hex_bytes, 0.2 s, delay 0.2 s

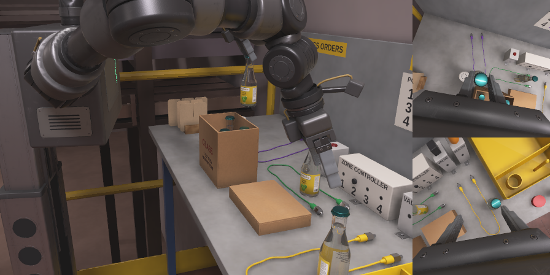R 215 279 622, 37 93 0, -1 0 -100, 86. L 139 152 1221, 48 86 16, 32 0 -95, 30. Base. Camera 504, 0 33 94, 100 0 0

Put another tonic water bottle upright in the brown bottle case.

80B8648607FD7F58193866EC9A270A800800800FF0800800800
